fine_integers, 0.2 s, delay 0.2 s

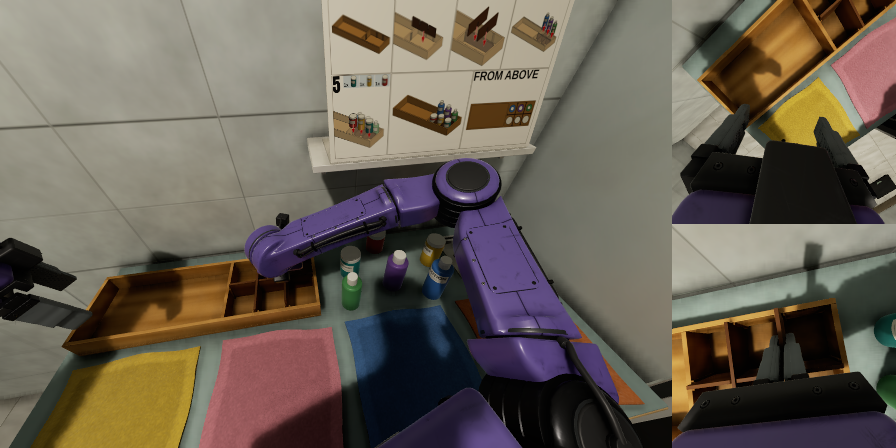R 529 -76 860, 48 -13 -87, -26 -97 0, 9. L 491 275 1013, 11 -24 -97, -90 -43 0, 94. Base. Head -25 42. Camera 126 -35 1357, 67 -31 -67, -42 -91 0
52859,-7608,85986,29442,-3897,7898,851,49150,27465,101324,25176,-15979,3337,9400,0,0,0,-4357,7321

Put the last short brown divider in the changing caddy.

52871,-7599,84560,29439,-3902,7900,411,49149,27473,101324,25176,-15979,3335,9400,-4,1,2,-4351,7322
